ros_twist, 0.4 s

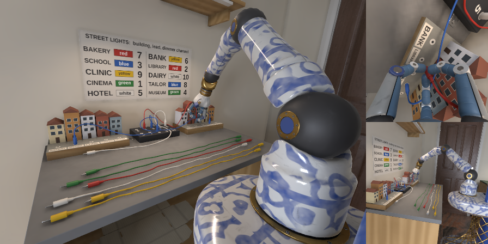R 662 -229 72, 36 2 -93, 93 2 36, 8, tips 0 -11 141, 11 4 133, -12 4 133. Base. Camera -44 341 279, 80 -55 -25, -56 -83 4

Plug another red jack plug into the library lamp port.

twist: {linear: {x: -0.011, y: 0.009, z: -0.023}, angular: {x: -0.02, y: 0.01, z: -0.02}}
gripper: {position: 0.000}
thumb: {thumb_x: 0.000, thumb_y: 0.000, thumb_z: 0.000}
index: {index_x: 0.000, index_y: 0.000, index_z: 0.000}
middle: {middle_x: 0.000, middle_y: 0.000, middle_z: 0.000}
cmd_vel: {linear: {x: 0.000, y: 0.000}, angular: {z: 0.000}}
